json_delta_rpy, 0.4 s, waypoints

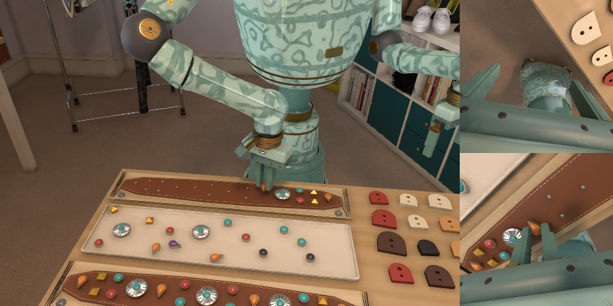R 258 -273 45, 0 0 -100, -87 -49 0, 16. L 408 172 101, 0 0 -100, 0 -100 0, 110. Base. Camera 845 -683 628, -73 39 -57, 48 88 -1

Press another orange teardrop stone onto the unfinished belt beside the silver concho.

{"right": {"position": {"x": -0.5, "y": -0.1, "z": -6.1}, "rotation": {"roll": 0.1, "pitch": 0.1, "yaw": -0.2}, "grip": 0.00}, "left": {"position": {"x": 0.1, "y": 0.0, "z": -0.1}}}
